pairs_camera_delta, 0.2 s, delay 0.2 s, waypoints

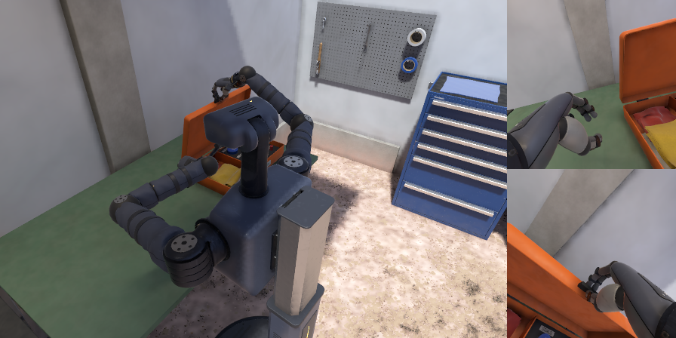R -153 -325 1564, -19 61 77, -79 -57 25, 5, tips 16 49 122, 24 68 125, 7 68 124, -10 41 57, -22 41 52. L -253 8 1385, -5 41 91, 87 47 -16, 30, tips 15 -24 124, 24 -69 125, 7 -70 125, -10 -40 66, -21 -39 59. Base. Camera 1803, 1 -82 -58

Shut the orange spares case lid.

R: position x=+35 y=+24 z=-11 rotation rx=+4.0 ry=-3.7 rz=+5.3 grip=-5 thumb thumb_x=+1 thumb_y=+10 thumb_z=-4 index index_x=-1 index_y=-7 index_z=-2 middle middle_x=-1 middle_y=-6 middle_z=-2 ring ring_x=-1 ring_y=+3 ring_z=-2 little little_x=+0 little_y=+0 little_z=+0 | L: position x=+0 y=+0 z=-1 rotation rx=+0.0 ry=-0.1 rz=+0.0 grip=+1 thumb thumb_x=+0 thumb_y=+0 thumb_z=+0 index index_x=+0 index_y=+0 index_z=+0 middle middle_x=+0 middle_y=-1 middle_z=+0 little little_x=-1 little_y=+0 little_z=+0 | base forward=+0 left=+0 turn_left=+0.0
